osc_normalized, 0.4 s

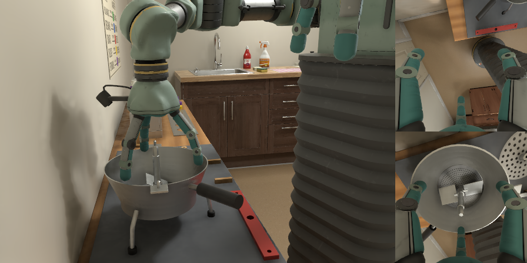R 623 -43 146, 0 -2 -100, -89 -45 1, 142, tips 0 -79 147, 69 39 147, -68 39 147. L 505 266 353, 0 0 -100, 0 -100 0, 142, tips 0 82 147, 71 -41 147, -71 -41 147. Base. Camera 824 493 362, -46 -84 -28, -87 48 -3

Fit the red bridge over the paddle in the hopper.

[-0.134, 0.083, 0.290, -0.002, 0.002, -0.198, -0.51, 0.000, 0.051, -0.001, -0.082, -0.049, 0.002, 0.081, -0.046, 0.002, 0.000, 0.000, 0.000, 0.000, 0.000, 0.000, -1.00, 0.000, 0.000, 0.000, 0.000, 0.000, 0.000, 0.000, 0.000, 0.000, 0.000, 0.000, 0.000]
